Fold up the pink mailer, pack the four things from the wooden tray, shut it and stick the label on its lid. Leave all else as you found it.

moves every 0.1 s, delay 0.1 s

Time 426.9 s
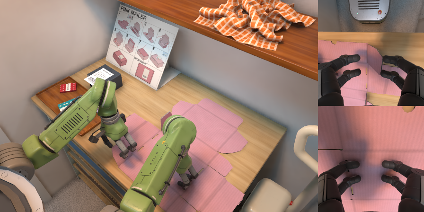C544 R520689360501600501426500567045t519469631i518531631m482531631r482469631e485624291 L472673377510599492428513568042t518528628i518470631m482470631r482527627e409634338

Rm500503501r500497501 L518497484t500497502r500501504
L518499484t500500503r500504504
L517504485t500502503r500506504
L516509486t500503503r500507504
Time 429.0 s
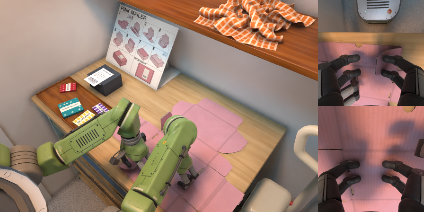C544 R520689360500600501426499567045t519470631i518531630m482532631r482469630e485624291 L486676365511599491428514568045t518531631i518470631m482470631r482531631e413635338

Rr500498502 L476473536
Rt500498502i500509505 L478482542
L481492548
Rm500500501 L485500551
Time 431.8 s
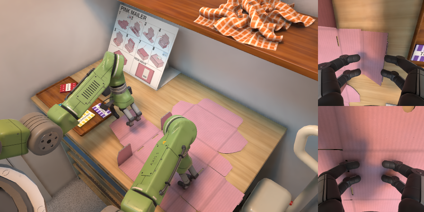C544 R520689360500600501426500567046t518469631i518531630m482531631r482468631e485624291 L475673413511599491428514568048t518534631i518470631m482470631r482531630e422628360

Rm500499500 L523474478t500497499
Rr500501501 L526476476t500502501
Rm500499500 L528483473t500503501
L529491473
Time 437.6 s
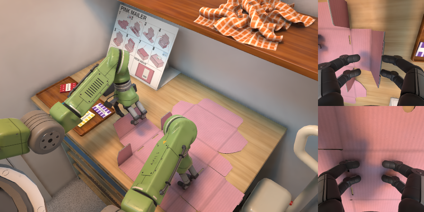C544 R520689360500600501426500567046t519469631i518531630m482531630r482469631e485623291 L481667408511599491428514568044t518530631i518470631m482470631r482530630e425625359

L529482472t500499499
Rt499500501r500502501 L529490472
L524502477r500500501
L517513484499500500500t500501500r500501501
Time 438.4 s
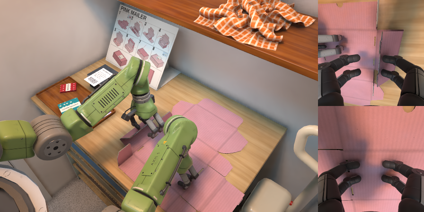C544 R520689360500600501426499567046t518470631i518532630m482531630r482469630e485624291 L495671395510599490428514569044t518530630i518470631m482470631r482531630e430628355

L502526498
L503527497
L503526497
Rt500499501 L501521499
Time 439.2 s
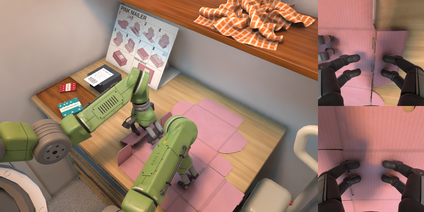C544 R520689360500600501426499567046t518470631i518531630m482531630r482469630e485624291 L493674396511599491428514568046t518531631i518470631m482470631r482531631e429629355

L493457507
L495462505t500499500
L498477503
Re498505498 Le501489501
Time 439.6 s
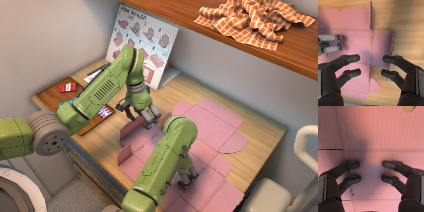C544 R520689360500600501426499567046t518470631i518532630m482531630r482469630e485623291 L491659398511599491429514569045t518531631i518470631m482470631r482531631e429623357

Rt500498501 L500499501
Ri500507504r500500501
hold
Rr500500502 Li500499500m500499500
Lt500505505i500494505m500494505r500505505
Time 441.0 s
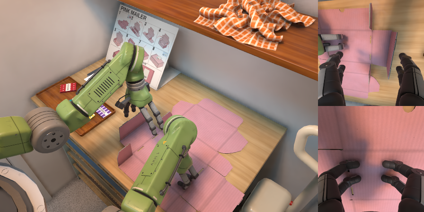C544 R520689360500600501426500567045t519470631i518531631m482531631r482469631e485624291 L491659399510599491428514568126t518574647i518426647m482426647r482574647e429621357

R499493489500501501500m500502500 L492497499509500510500t500488500i500512500m500512500r500488500
R500486486t499499500m500500499 L493497492509500510500t500490500i500511500m500511500r500489500
R501482485501500500500t499500499i500500499r500500499 L499497484507500507500t500493500i500509500m500510500r500491500
R502488480502500501500i500495497m500499500 L506500476503500503500t500495500i500504500m500504500r500496500
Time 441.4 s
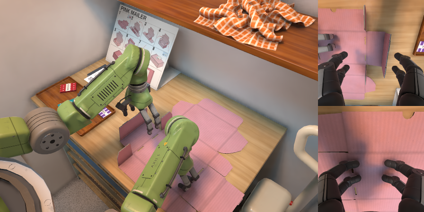C544 R520685356499600501426498568053t519468632i518538635m482532631r482469632e484623287 L488658397498600501428498569105t518560647i518439647m482439647r482561647e430619352

R504495475502501502500t500500499i500494496 L512504471500500499500t500499500i500501500m500501500r500499500
R505499472502501503500t500500499r500500499 L514511471498500498500t500498501i500513501m500512501r500487501
R505500473502500503500 L514517475498500498500t500503500i500502500m500501500r500498500
R505500473501500503500 L512522480498500498500t500500499i500502500m500501500r500498500
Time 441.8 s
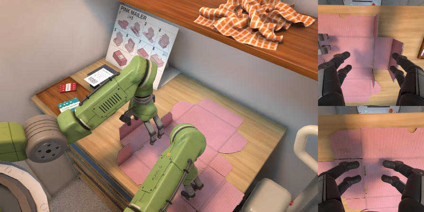C544 R522683346496600505427493568047t518469631i518532631m482531631r482469631e481624278 L494661386498600502428498569093t518557648i518448647m482447647r482552647e431623348

R505500473501501502500 L508526484t500498499i500495499m500496499r500505499
R503501474502501502500 L505530490
R502502477502501502500 L502533494t500499500
R503503479501500502500 L501530497r500501500
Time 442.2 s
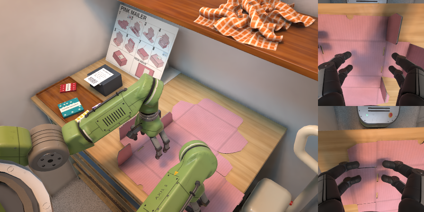C544 R524683335492599508428489568047t518469630i518532631m482531631r482469631e478625271 L497673380499600500428499569095t518556647i518445647m482445647r482555647e430629346

R503505481501500502500 L500525499
R501507487 L499520500
R500509493 L499517500
R499510498 L499513500
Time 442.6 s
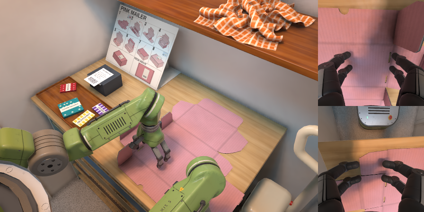C544 R525685328490599510428486568047t518469630i518532631m482531631r482469631e476626268 L498684380499600500428499569096t518556647i518444647m482444647r482556647e429632346

R498510500 L499511500
R497506502
R497502504 Lt500499500r500499500
R497501505 L497511500
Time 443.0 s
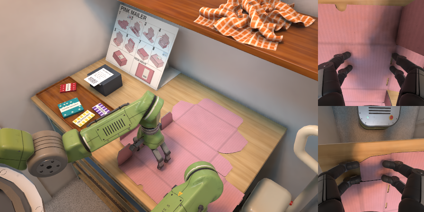C544 R524688328490599510428486568047t518468631i518532631m482531631r482469631e476627268 L498685380501600500428500569096t518557646i518444646m482445646r482557647e430632346

R495500506t500500501i500499500m500499500r500501500 Lm500499500
R495497506t500503501i500495499m500495499r500506499 Li500499501m500498501
R496493505t500506499i500494498m500494498r500509498 Lt500498501r500497501
R497489504 L497511500500500501500t500497501
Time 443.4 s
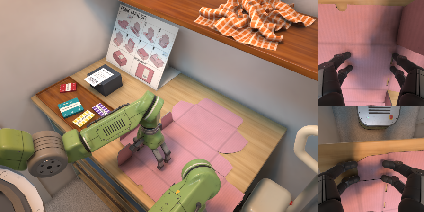C544 R523688329491599509428487569049t518464632i518529630m482529630r482465632e476626268 L498685380501600500428501569096t518558646i518445646m482445646r482558646e429633346

R496487505 Li500498501
R494487507t500506499i500501500m500501500r500508498 L497511500m500497500
R493487508t500505499m500502501r500506498 Lt500496501m500496500r500496500
R491486510t500504499i500503501m500503501 Li500497501
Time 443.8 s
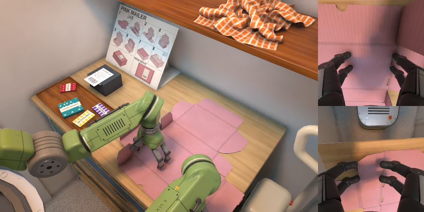C544 R523682329491599509429487569045t518465632i518526629m482526629r482466631e476625268 L498685380501600500428501569096t518557646i518445647m482445647r482558647e429632346

R489487512r500505499 Lt500496501
R488488513t500504500i500502501m500502501 Lt500496501m500496500r500495501
R487489514 Lt500496501i500497500
R485491516m500501500
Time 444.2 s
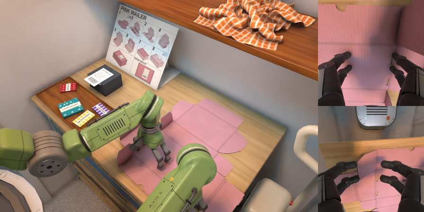C544 R519675333491599509429488569049t518464631i518529630m482528630r482465631e476623269 L498685380501600500428501569096t518557647i518445647m482442647r482557646e430632346

R484494517 Lt500496501m500501500
R483497518t500504500 Lm500502500
R483500518
R483505518t500502501 Lm500503499
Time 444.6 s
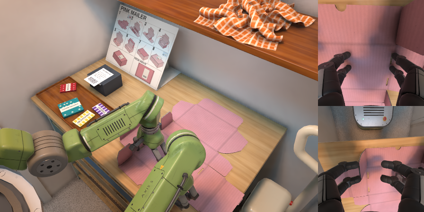C544 R512671339491599509428488569044t518469630i518529630m482529630r482471629e476622272 L498685380501600500428500569096t518556647i518444647m482442647r482556647e430632346

R484510517 Lr500496500
R485514515t500499501 Lm500503500
R487517513m500501500 Lm500500501
R489518511t500499501i500499500m500498500r500500501
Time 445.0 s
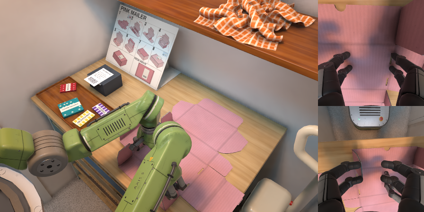C544 R505674346491599509428487569042t518471630i518529630m482529630r482472630e476625274 L498685380500600500428500569096t518555647i518443646m482445646r482555647e430632346

R491516510t500499501i500502501m500502501r500497501 Li500499500
R492516510t500499500i500502500 Lt500497500i500499500
R492516509i500502500r500496501
R494515506m500501500 Lm500499500
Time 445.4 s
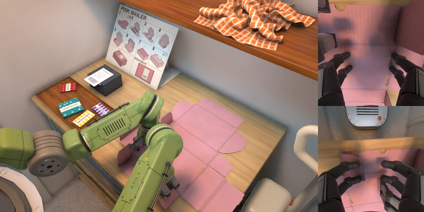C544 R501681350490599509428487569045t518470631i518530631m482530631r482469631e476627275 L498685380501600500428500569096t518556647i518443646m482445646r482556646e430632346

R496513504r500499500 Li500500501
R499508502
Rr500501500 Lt500498501m500498501
hold
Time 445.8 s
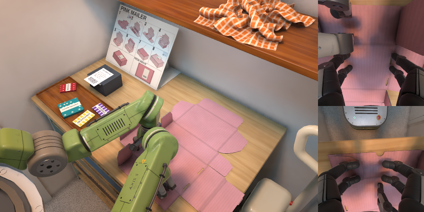C544 R500686352490599509428487569045t518469630i518531631m482531631r482468630e476628275 L498685380501600500428501569096t519556646i518443646m482445646r482556646e430632346

hold
Li500500501
Lm500497500r500496501
R501502501
Rr500501500 Li500501500
Rr500501501
Lm500496500
hold
R502498500
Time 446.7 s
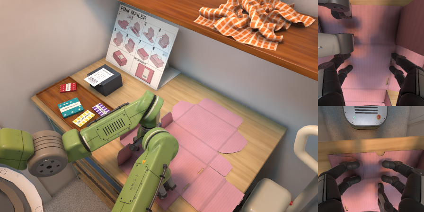C544 R500686352490599509428487569045t518469630i518531631m482531631r482469630e476628275 L498685380501600500428501569096t519556647i518444647m482445647r482556647e430632346

R509483493
R518468486
R526463482 Lm500495500
R532466482
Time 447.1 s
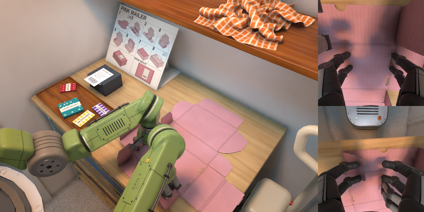C544 R506675346490599510428486568045t518469630i518531631m482531631r482469631e476625274 L498685380501600500428500569096t519556647i518444647m482445647r482556647e430632346

R539474487 Lm500495499
R545483494
R548494504 Lm500495499
R548502512 Li500502501m500499500
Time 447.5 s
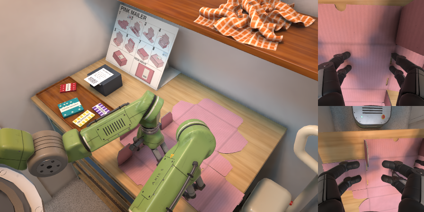C544 R524667344489599510428486568045t518469630i518531631m482531631r482469631e484620279 L498685380500600500428500569096t519556647i518444646m482441646r482556647e430632346

R548508517 Lm500502501
R546511520 Lm500503501
R543515523
R539519526 Lm500504500
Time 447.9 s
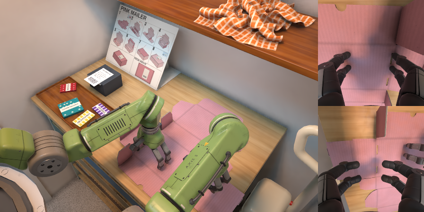C544 R544672352489599509428486568045t518469630i518531631m482531631r482469631e498618291 L498685380500600500428500569096t519556647i518444646m482441646r482557647e430632346

R538521528
R537521528 Lm500504500
R533522526
R526523522 Lt499497501m500503501
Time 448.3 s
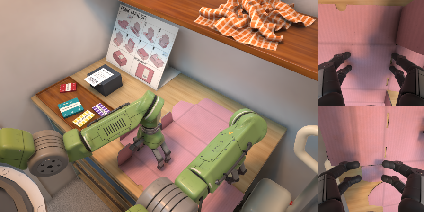C544 R559681363489599508428486568045t518469630i518531631m482531631r482469631e512612304 L498685380500600500428500569096t519557647i518444646m482443646r482557647e430632346

R514522513
R504519506 Lt499496501r500495501
R498513504
R496505505 Lr500494500
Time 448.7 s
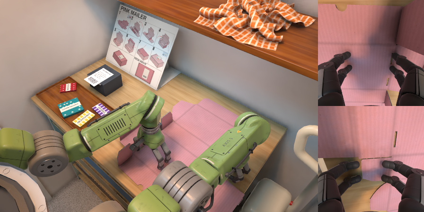C544 R562688367489599509428486568045t518469630i518531631m482531631r482470631e516611308 L498685380500600500428500569096t518557647i518444646m482444646r482557647e430632346

R495502505r500499500
R494501505 Li500501502m500503501
R495497505
R495493504t500503500r500502499 Lt499495500
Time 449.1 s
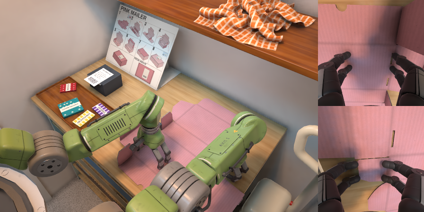C544 R561688368491599509428487569049t518465631i518531631m482531631r482466631e515611308 L498685380501600500428501569096t518557647i518445647m482444647r482557646e430632346

R496490503t500505499r500504499 Lr500493500
R495489504t500506499 Li500500501
R494487505t500507498r500505499 Lr500492501
R492486506r500506498e497494502 Lm500503500e498504498
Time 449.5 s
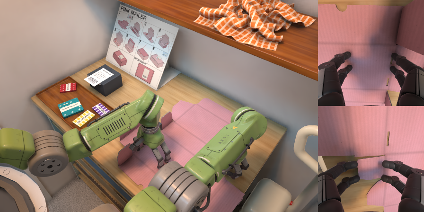C544 R561683369491599509428487568050t518465632i518531631m482531631r482466631e514610308 L498685380501600499427501569095t518556646i518445647m482444647r482557646e430632346

R490487508t500508498 Lt500497501
R488488510t500508498r500506498 Lr500491502
R486489511t500508498 Li500499500
R485491513t500508498r500505499 Lm500501500
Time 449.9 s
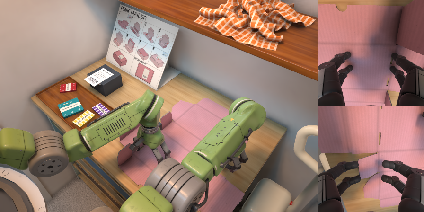C544 R558676372491599509428487568047t518468630i518531631m482531631r482469629e512608309 L498685380501600500427501569095t518556647i518445647m482446647r482557646e430633346

R483493514t500507499r500504500
R482494516 Lm500500501r500491501
R482497516t500503502r500500503 Lt501498500m500500501r500491501
R482500516t500501502r500497503 Lr500491501
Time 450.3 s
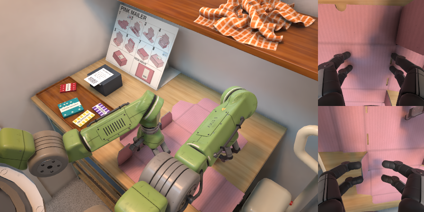C544 R551671378491599509428487568040t518475628i518531631m482531631r482475628e509607312 L498685380501600500427501569095t518554647i518443646m482445647r482556646e429633346

R482505516t500499502r500496503
R483510515t500497502r500494503 Lm500501500
R485514514t500496502r500493503 Lt501500500i500501501
R486518512t500495503r500492504
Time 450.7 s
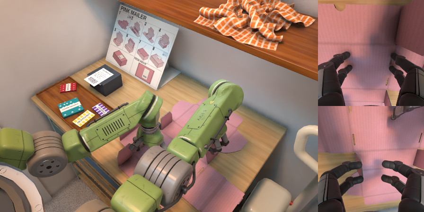C544 R544673385491599509428487568042t518473630i518531631m482531631r482472630e507607316 L498685380502600500427501569095t518554647i518443646m482444647r482556646e429633346

R488519511t500495502r500495502 Lt500501500i500502501
R490516510r500499499
R491516509t500498500r500501498 Lt500501500
R492516508
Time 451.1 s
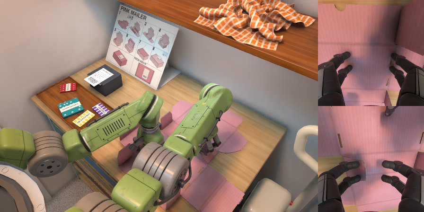C544 R539681389490599509428487568046t518468632i518531631m482531631r482468631e505607319 L498685380501600500427501569095t519555647i518443646m482445646r482556646e429633346

R494515506 Lt500502500
R496512504 Li500502501
R498507502 Lm500500501
Lr500491502
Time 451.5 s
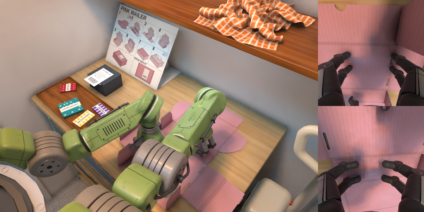C544 R538686391490599509428487569047t518468631i518531631m482531631r482469630e505608321 L498685380501600500427501569095t519555647i518444646m482445647r482556646e429633346

Rt500501500 Lt500502500m500499500
Lm500499500
R502499498 Lt500503500
R509483492 Lm500498500
R518465483
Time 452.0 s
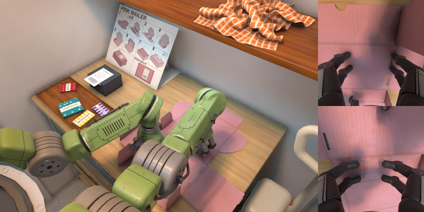C544 R539683389490599509428486568046t518469631i518531631m482531631r482469630e505608319 L498685380501600500427501569095t519555647i518444646m482445647r482557647e429633346

R524459476
R526464470
R525473463e507495478 Lm500497500e499503499
R522483457 Lt500504500r500490501
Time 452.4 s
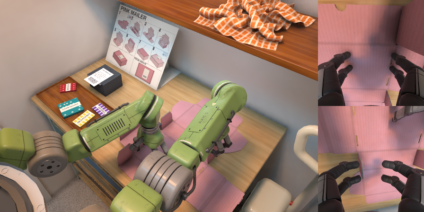C544 R549668377490599510428486568046t518469631i518531631m482531631r482469630e508607310 L498685380501600500427501569095t519555647i518444646m482445647r482557647e429633346

R519493452
R516502449
R512512449499498500500
R509519451500495500500
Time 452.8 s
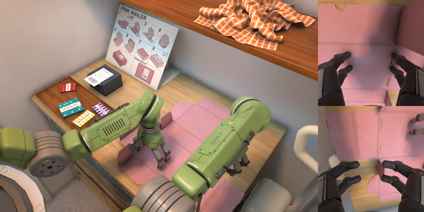C544 R556668356490599511428486568046t518469631i518531631m482531631r482469630e506612297 L498685380501600500427501569095t519555647i518444646m482445647r482557647e429633346

R506526452500493500500 Lt500504499m500496500r500489501
R505529455500492499500
R504530460499493499500 Lt500505499
R503529466499494499500
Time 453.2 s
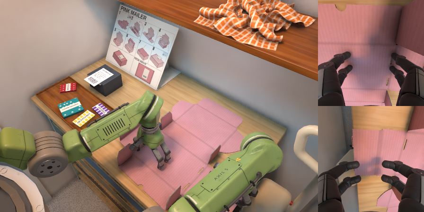C544 R559679336490599510421486559046t518469631i518531631m482531631r482469630e502619286 L498685380501600500427501569095t519555647i518444646m482444647r482557646e429633346

R501527481
R499523494500499500500 Li500501502
R498514502 Lr500488502
R497504504
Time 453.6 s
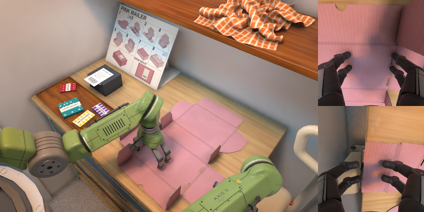C544 R558689331490599510419486557046t518469631i518531631m482531631r482469630e501622283 L498685380502600500427501569095t519556647i518444647m482442647r482557646e429633346

R495500505 Lm500501500
R494500505 L497511499m500502500
R496500504 Li500500501
Rr500503500 Lt500499500i500503500m500504500r500491501
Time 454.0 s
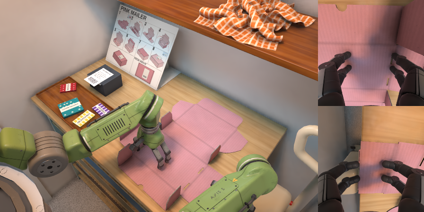C544 R557689333490599510419487557046t518468631i518531631m482531631r482465631e500623283 L498685380502600500427501569095t519556646i518445647m482443647r482557647e430633346

Rt500501499r500505500 Lt500493501i500509501m500509501r500488501
Lt500492501m500509501
Rr500506500 Lt500494501i500506501m500505501r500491501
R498499502504500496500r500507499 Lt500496501i500504501m500502501r500493501
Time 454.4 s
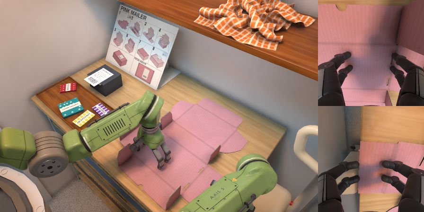C544 R557689333491599510419487557046t518468631i518531631m482531631r482466631e500623283 L498685380501600500427501569095t519556647i518445647m482445647r482558646e430633346

R498497502507503493500 Lt500497501i500503501m500501501r500495501
R500495505505513497500r500508499 Lt500498500i500502501m500500501r500496501
R501495507501521503500r500508498 Li500501501m500499501
R500494508496517507500t500503499r500507498 Lm500498500r500497500
